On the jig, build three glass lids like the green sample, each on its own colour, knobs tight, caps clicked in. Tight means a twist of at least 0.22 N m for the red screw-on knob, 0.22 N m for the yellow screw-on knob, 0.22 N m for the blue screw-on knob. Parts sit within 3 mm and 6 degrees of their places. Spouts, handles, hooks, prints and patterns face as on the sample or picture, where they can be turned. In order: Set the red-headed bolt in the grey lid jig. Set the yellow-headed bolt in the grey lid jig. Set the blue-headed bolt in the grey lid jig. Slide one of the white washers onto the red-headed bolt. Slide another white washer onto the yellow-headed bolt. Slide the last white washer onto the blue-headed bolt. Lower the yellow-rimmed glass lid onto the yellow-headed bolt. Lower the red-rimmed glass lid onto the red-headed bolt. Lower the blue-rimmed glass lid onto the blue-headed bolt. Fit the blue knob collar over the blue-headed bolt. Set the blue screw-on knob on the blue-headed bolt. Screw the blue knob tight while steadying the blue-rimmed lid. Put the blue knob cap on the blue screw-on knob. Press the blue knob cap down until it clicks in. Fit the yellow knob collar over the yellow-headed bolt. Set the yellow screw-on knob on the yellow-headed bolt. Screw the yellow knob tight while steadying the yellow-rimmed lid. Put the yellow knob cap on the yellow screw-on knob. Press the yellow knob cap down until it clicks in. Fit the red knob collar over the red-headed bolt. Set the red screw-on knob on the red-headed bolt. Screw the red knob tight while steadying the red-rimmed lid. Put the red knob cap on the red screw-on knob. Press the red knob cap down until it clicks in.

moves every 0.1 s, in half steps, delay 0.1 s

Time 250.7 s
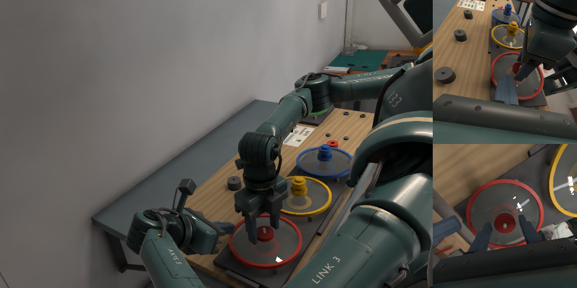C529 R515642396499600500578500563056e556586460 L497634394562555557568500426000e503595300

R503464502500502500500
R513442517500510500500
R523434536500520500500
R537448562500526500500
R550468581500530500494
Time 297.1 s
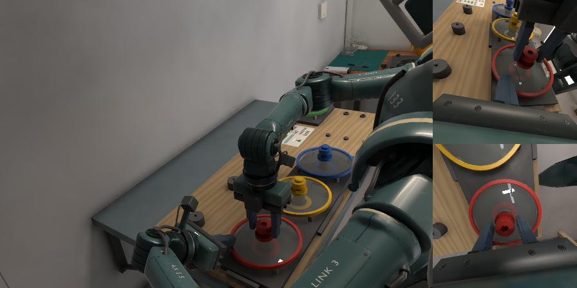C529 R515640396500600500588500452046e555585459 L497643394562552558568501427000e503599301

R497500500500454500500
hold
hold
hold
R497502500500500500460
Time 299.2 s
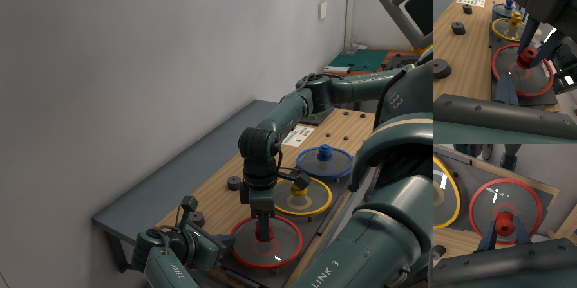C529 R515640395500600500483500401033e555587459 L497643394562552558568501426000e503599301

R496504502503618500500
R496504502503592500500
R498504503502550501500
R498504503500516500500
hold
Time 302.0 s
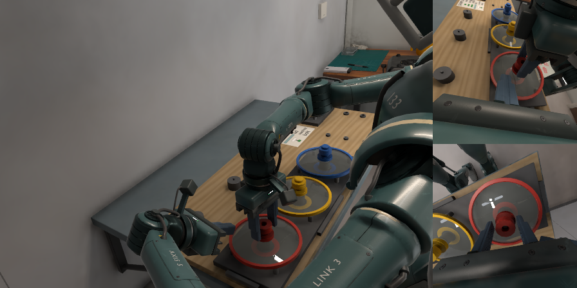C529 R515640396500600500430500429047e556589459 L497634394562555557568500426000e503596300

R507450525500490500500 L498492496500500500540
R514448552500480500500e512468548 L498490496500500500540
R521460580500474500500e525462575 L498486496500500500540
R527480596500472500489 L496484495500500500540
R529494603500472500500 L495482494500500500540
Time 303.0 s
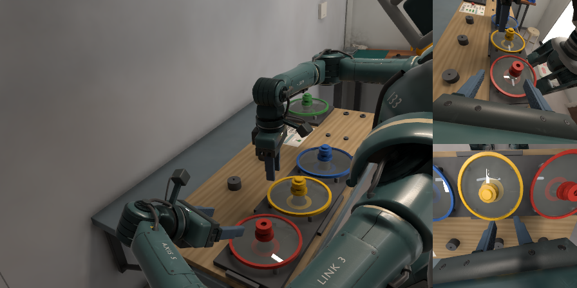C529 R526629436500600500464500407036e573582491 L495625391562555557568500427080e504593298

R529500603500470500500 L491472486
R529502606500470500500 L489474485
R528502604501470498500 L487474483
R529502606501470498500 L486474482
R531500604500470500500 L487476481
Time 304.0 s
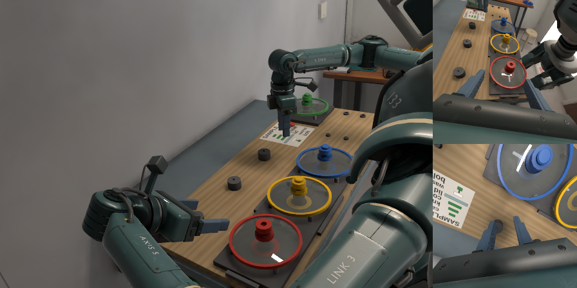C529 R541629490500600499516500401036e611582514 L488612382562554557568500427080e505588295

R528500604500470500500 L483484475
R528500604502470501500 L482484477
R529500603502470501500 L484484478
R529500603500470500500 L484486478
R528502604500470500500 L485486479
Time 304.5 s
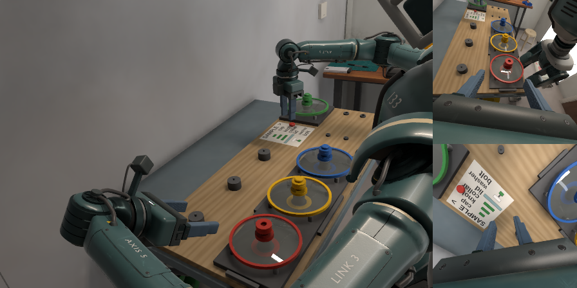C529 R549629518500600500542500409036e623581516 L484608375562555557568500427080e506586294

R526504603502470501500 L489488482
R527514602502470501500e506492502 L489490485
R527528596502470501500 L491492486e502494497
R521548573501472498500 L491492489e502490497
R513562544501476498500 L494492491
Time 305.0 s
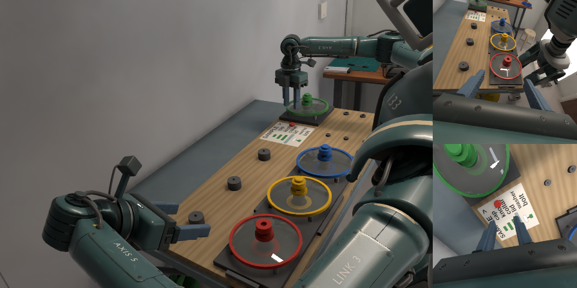C529 R556633544500600500564500423036e626580516 L481605371562554557568500427080e506586294

R503558520502484501500 L495498494
R500538507502492501500 L495498496
R500516500
hold
hold
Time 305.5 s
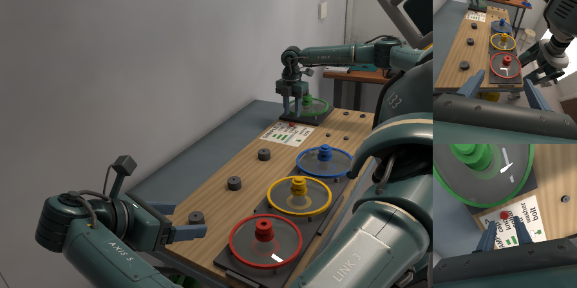C529 R557643548500600500571500430036e625584516 L480604370562555557568500427080e506584294

hold
R500514500
R497528500
R497540500
R499542502
R500532500
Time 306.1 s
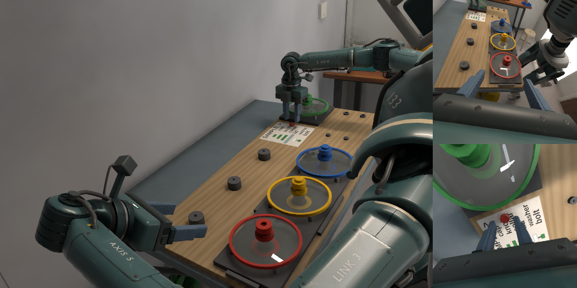C529 R557649548500600500571500430036e625586516 L480604370562555557568500427080e506585294

R500520500
R500508500
hold
R500500500
R500500500500500500464
hold
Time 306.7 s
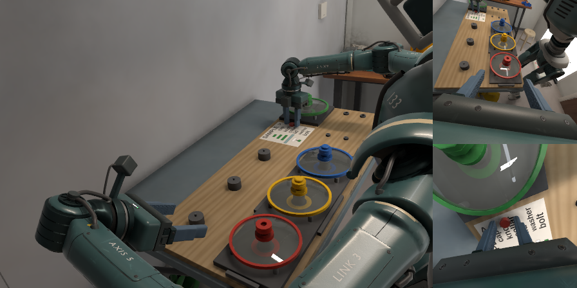C529 R557653548500600500571500430036e624587515 L480604370562555557568500427080e506585294

hold
hold
hold
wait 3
R500486500
R500468500
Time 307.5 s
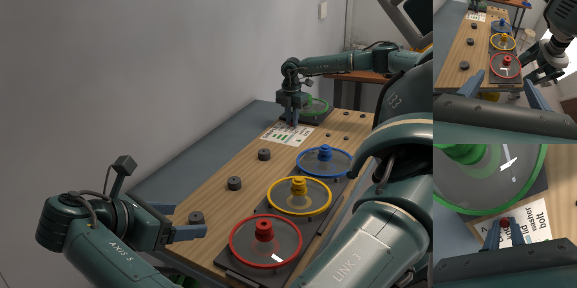C529 R557653548500600500571500430020e624587515 L480604370562555557568500427080e506585294

R500440497500494500500
R499420492500486500500
R494406478500480500500
R490406463500478500500
R484422441498476499500
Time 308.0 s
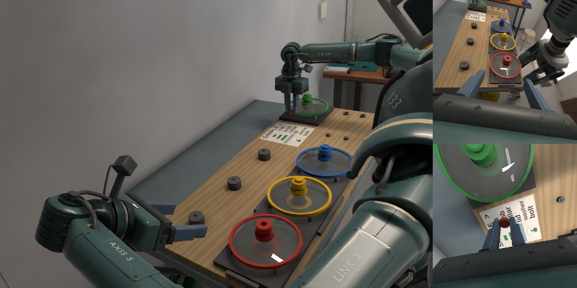C529 R556637546500600500577500436020e626582516 L480604370562555557568500427080e506585294

R479442420498476499500
R472466406500476500500
R471486400500476500500
R472498396498476499500
R471502394498478499500
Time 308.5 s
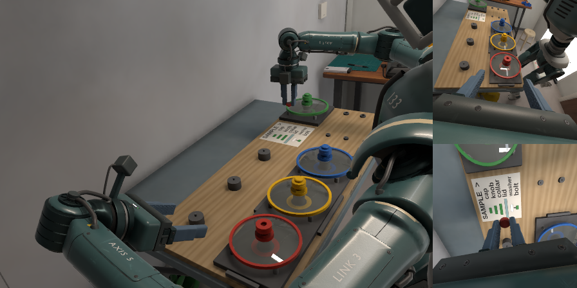C529 R550624525500600501589500454020e625578516 L480604370562555557568500427080e506585294

R469500396500478500500
R471500397500476500500
R471500397500476500500
R471500397498476499500
R471500394498476499500
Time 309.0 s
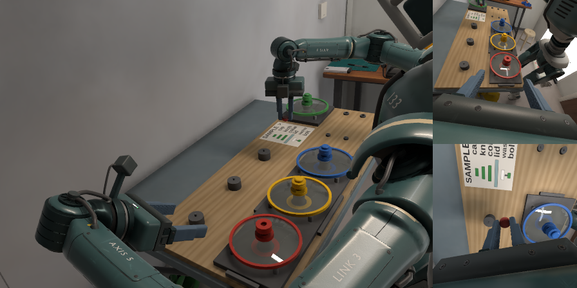C529 R543624498500600501597500474020e616579515 L480604370562555557568500427080e506585294

R471500397499478502500
R469500396499478502500e435492480
R469500396500476500500e431494472
R471500394500476500500e426496469
R471500394500476500500
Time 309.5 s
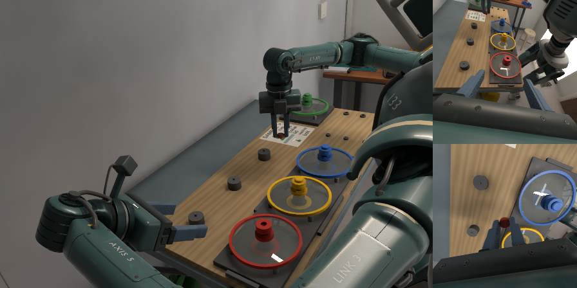C529 R535624470500600500600500495020e599578510 L480604370562555557568500427080e506585294

R471502397500476500500
R471498397497476500500
R472500396497478500500
R472500396500478500500
R469500396500476500500
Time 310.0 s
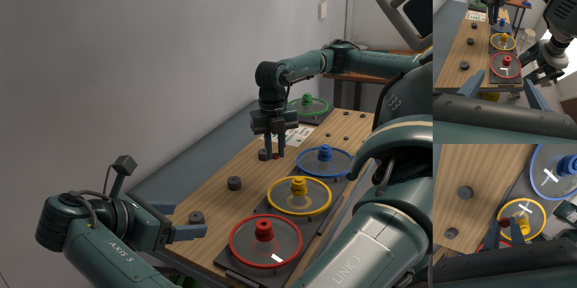C529 R528624443500600500599500516020e579578498 L480604370562555557568500427080e505585294

R469500396499476502500
R471500397499476502500
R471500397500476500500
R472502396500476500500
R474506400499478502500
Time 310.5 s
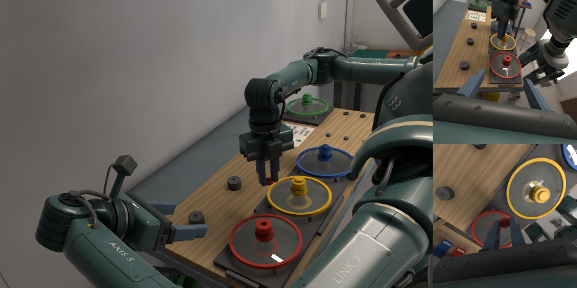C529 R520624416501600500593499537020e562577477 L480604370562555557568500427080e505585294

R476512414499482502500
R481518434499486502500
R488520462
R495516486
R500508497500500500500
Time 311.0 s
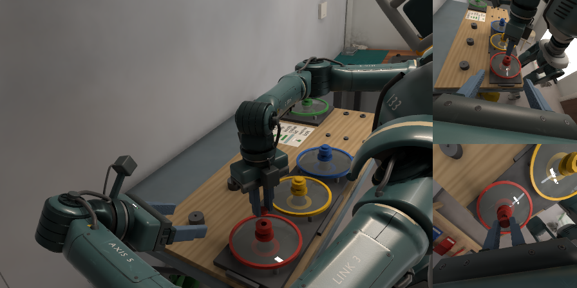C529 R515627396500600500586500550020e555577460 L480604370562555557568500427080e505585294

R500502500
hold
hold
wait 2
R502514501
R502526501
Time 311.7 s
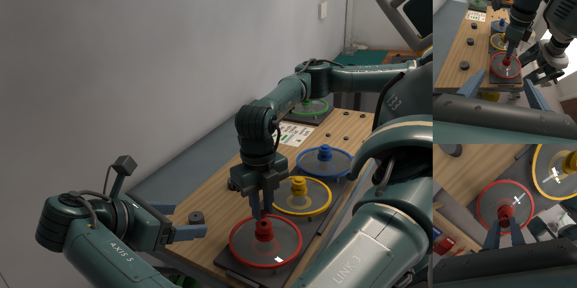C529 R515628396500600500586500550020e555578459 L480604370562555557568500427080e505585294

R500530500
R500526500
R500516500
hold
hold
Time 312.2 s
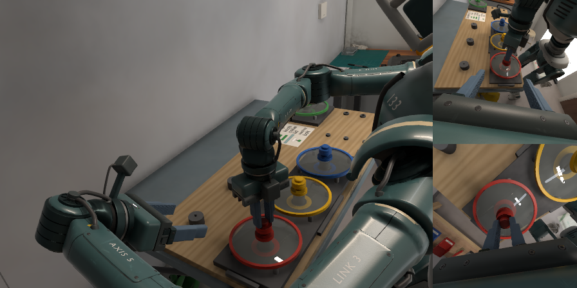C529 R515634396500600500586500550020e555581460 L480604370562555557568500427080e505585294

R500502500500500500510
R500502500500500500509
hold
hold
R500494500
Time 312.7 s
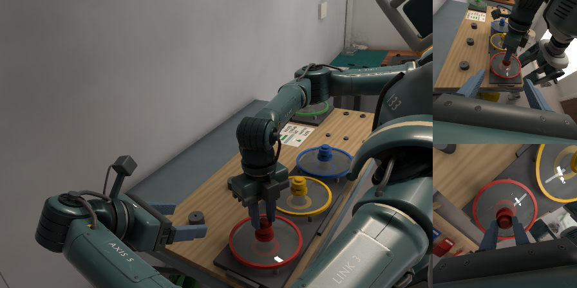C529 R515634396500600500586500550029e555581460 L480604370562555557568500427080e505585294

R500484500
R500482500
R500490500
hold
hold
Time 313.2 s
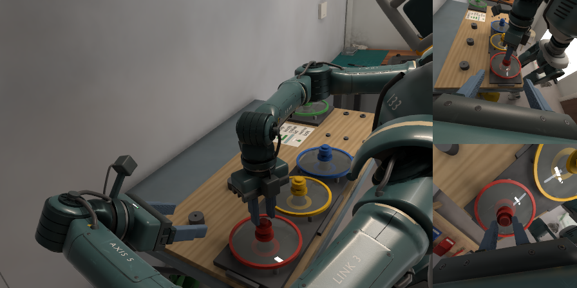C529 R515631396500600500586500550029e555579460 L480604370562555557568500427080e505585294

R500500500500500500484
hold
hold
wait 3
R500502500
R500508500
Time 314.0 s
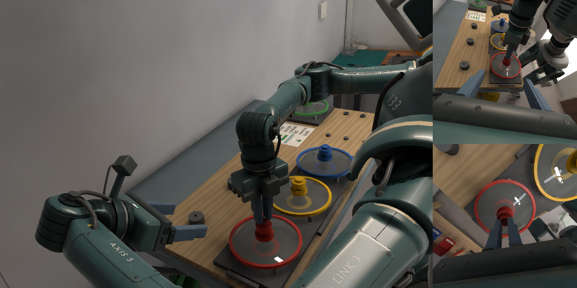C529 R515631396500600500586500550013e555579460 L480604370562555557568500427080e505585294

R500514500
R500518500
R500522500
R500528500
R500530500
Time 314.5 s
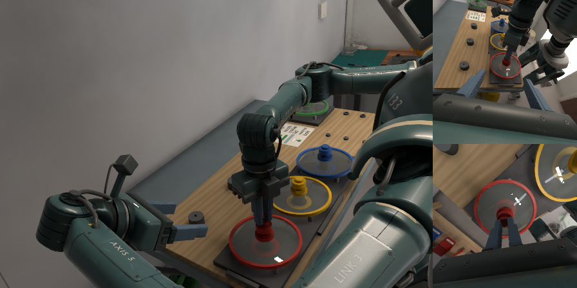C529 R515632396499600500586501550013e555580460 L480604370562555557568500427080e505585294

hold
R499524502
R500514500
R500506500
R500498500
R500496500500500500516
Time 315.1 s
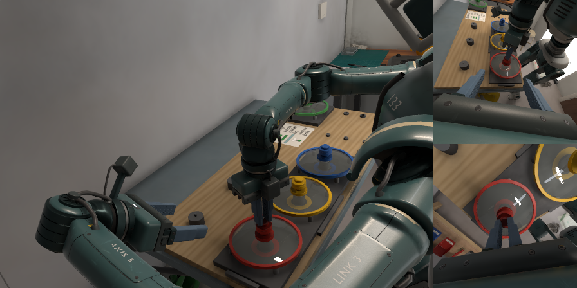C529 R515633396500600500586500550013e555580460 L480604370562555557568500427080e506585294

R500496500
hold
hold
R500504500
R500512500
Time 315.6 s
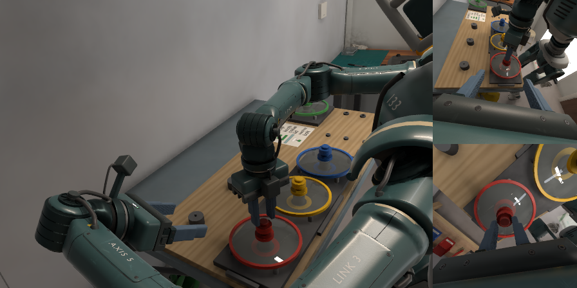C529 R515632396500600500586500550029e555580460 L480604370562555557568500427080e505585294

R500514500
R500510500
hold
hold
R500500500500500500471
hold
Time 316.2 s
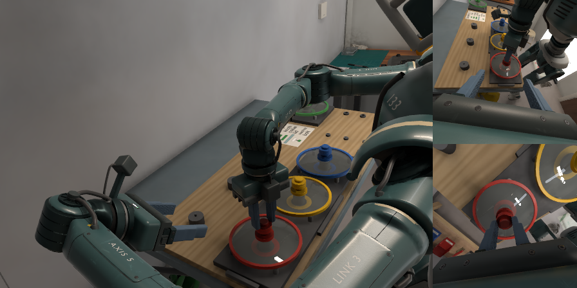C529 R515634396500600500586500550029e555581460 L480604370562555557568500427080e505585294

hold
hold
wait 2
R500494500
R500490500
hold
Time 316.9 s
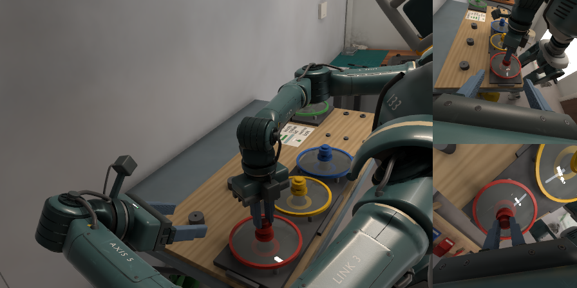C529 R515634396500600500586500550020e555580460 L480604370562555557568500427080e505585294

hold
hold
R500502500
R500504500
R500506500
R500506500500500500516
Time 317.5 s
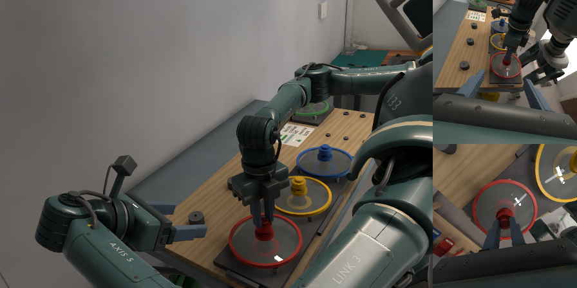C529 R515634396500600500586500550020e555580460 L480604370562555557568500427080e505585294

hold
hold
hold
hold
hold
R500484500500500500540
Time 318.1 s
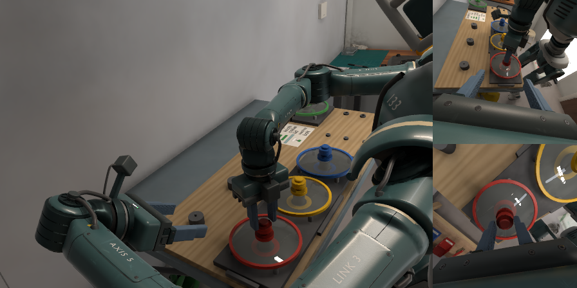C529 R515634396500600500586500550036e555581460 L480604370562555557568500427080e505585294

R500466500500500500540
R504440505500500500540
R509422511500500500532
R520414530
R533420546e520444547
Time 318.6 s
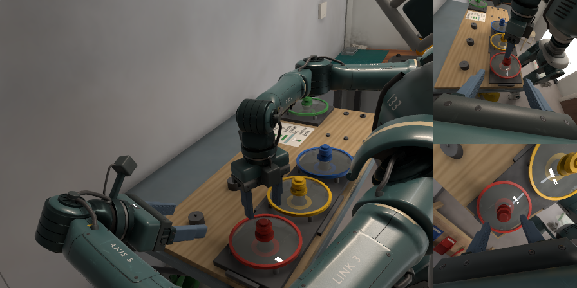C529 R516623397500600500586500550066e555575461 L480604370562554557568500427080e505585294

R546438563e532450568
R553456573e539472578
R557472581e549476583
R558478584e557470581
R560484584e563480580
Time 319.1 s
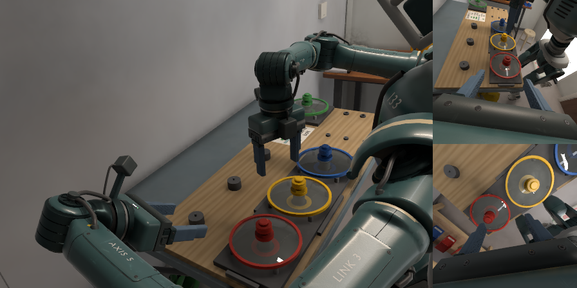C529 R527608413499600500586501550080e564565478 L480604370562554557568499427080e506585294

R560484584e568492579
R559484585 L500500500
R558484584
R560486584e586490562
R560486584e595480557
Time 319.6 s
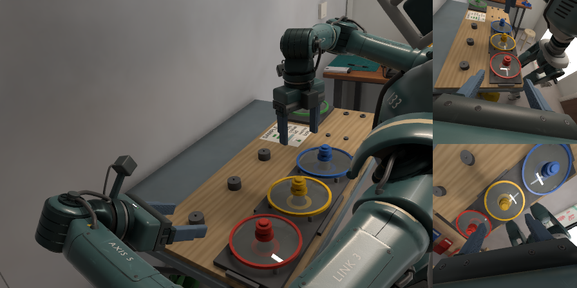C529 R543604435500600500586501550080e582562498 L480604370562554557568500427080e506585294

R557484578e593486548
R551484572
R540488557
R528492540
R514498518
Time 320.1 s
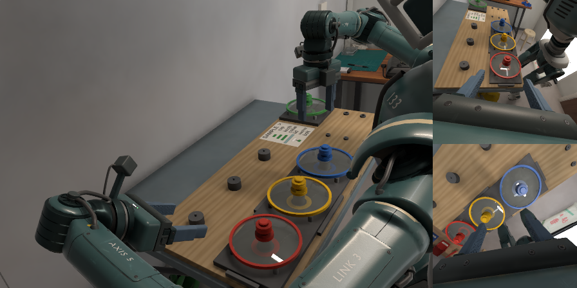C529 R557600454500600499587500550080e605561510 L480604370562554557568500427080e506585294

R504500505
hold
hold
hold
hold
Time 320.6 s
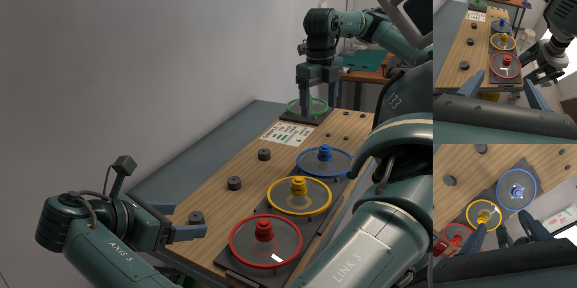C529 R558599457500600500586500550080e608561511 L480604370562555557568500427080e506585294

hold
hold
hold
hold
hold
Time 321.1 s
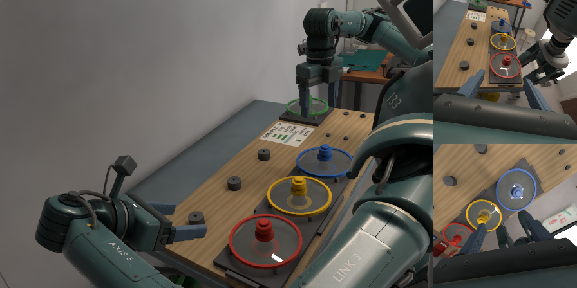C529 R558600457500600500587500550080e608561511 L480604370562555557568500427080e506585294

done
